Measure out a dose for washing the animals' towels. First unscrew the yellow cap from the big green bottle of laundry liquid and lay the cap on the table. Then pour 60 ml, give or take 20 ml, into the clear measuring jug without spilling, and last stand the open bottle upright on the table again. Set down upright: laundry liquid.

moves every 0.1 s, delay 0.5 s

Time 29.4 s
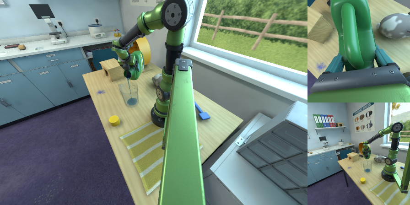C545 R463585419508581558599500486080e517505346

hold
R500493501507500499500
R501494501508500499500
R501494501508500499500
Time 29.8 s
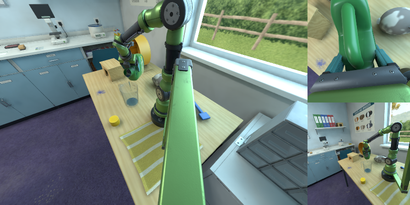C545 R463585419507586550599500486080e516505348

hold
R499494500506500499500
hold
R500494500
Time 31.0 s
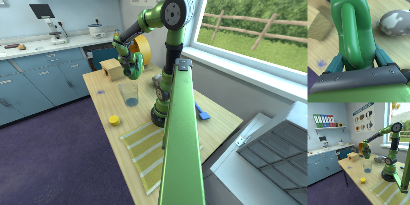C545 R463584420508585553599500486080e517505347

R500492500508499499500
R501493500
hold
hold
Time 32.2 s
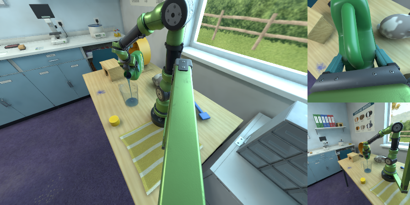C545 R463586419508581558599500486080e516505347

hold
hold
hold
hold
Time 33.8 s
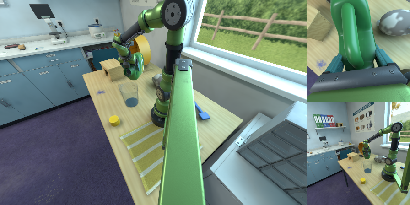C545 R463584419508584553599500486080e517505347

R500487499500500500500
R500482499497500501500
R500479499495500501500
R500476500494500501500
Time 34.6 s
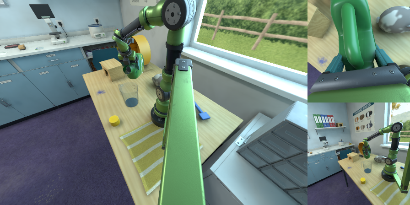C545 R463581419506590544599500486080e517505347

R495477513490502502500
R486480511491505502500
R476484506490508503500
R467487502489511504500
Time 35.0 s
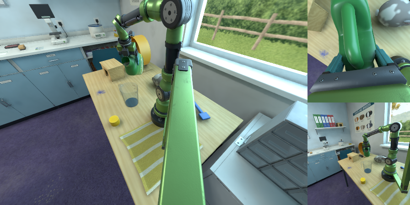C545 R463572419503597523599500486080e516504351

R461489499488513506500
R457490498488515506500
R456490497488516507500
R457491497488516508500
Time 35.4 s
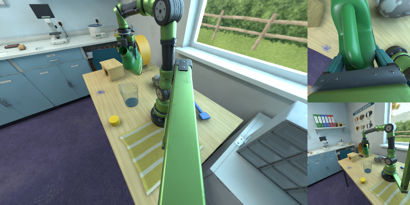C545 R460566422502600503598499479080e511505361

R458491496488515509500
R459492496488515509500
R459493495487516510500
R459495495488516511500
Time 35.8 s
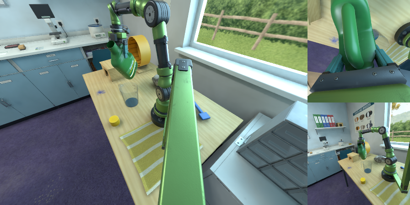C545 R441564421489597478590501457080e501509378

R461499494489515511500
R466509495490513511500
R474519496492510509500
R484527497495506505500
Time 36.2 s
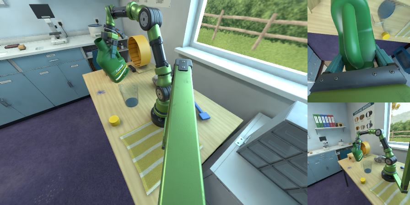C545 R425563420470589464580502440080e497513384

R493530498497503502500
R499531499
R500526500
R500519500
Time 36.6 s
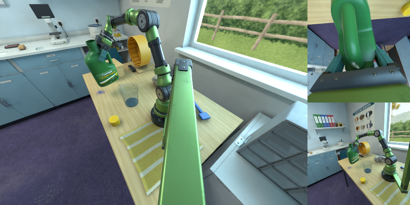C545 R408569418446574459564504423080e494515388

R501513500
R501508500
R501506501
R500503501
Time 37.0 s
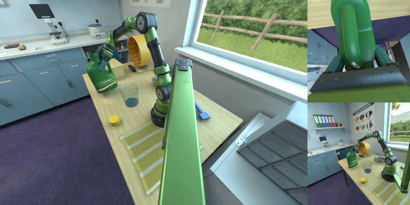C545 R406582418444572459561503421080e493517390

R501502500
R501500500
hold
hold
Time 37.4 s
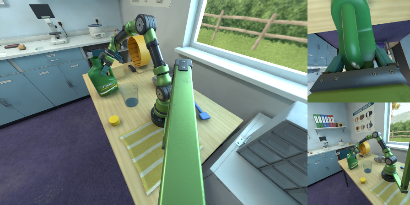C545 R406589417444572459561503421080e491519393

R500503499495500501514
hold
R500502498
hold
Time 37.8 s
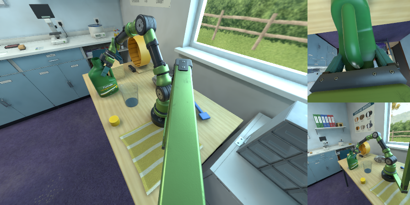C545 R406590418444572459561503421080e491519393

hold
hold
hold
hold
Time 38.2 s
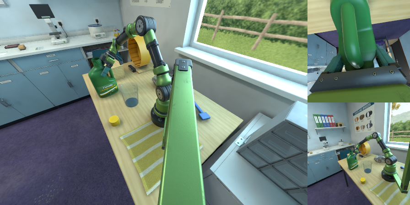C545 R405591417443569456561500421091e491520395

hold
hold
R501497501
R503492503501500499500
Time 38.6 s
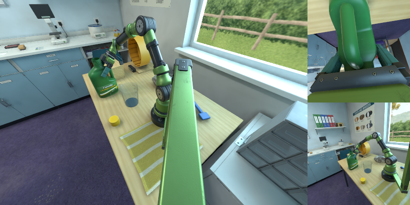C545 R406591417443569456561500421094e491520395

R506484505502500498500
R508478506503500496500
R510473508505500494500
R510470508506500492500
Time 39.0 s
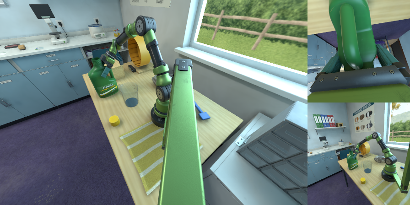C545 R406591417443569456561500421094e491520395

R511465509508500489500
R512462510510500487500
R512464509510500488500
R510471507508500490500
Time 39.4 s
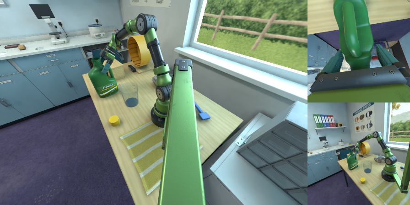C545 R409582420447575459561500421094e493517391

R506480505505500493500
R503488504503500496500
R502495502502500498500
hold
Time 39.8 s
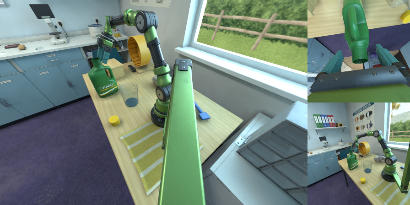C545 R414568424459586469561500421094e493516388

R500500500
hold
hold
hold
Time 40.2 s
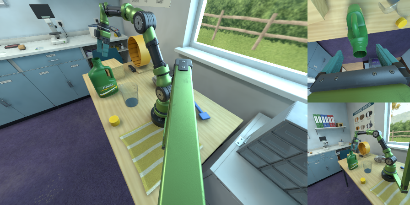C545 R416560426468591475561500421094e491516386

hold
hold
hold
hold
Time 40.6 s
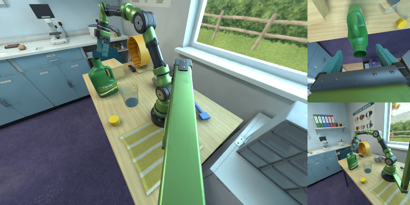C545 R416560426468591476561500421094e491516386

hold
hold
hold
hold
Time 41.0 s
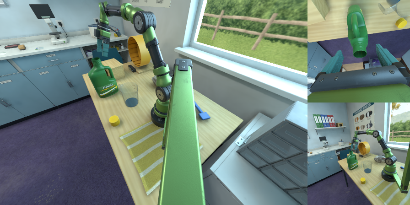C545 R416560426468591475561500421094e491516386

hold
hold
hold
hold
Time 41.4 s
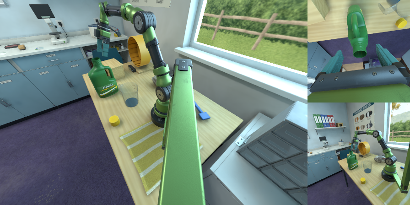C545 R416560426468591475561500421094e491516386

hold
hold
hold
hold
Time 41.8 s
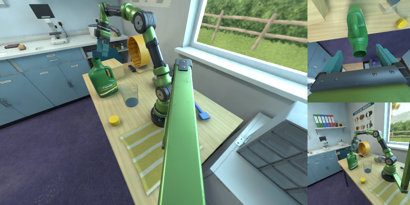C545 R416560426468591475561500421094e491516386

done
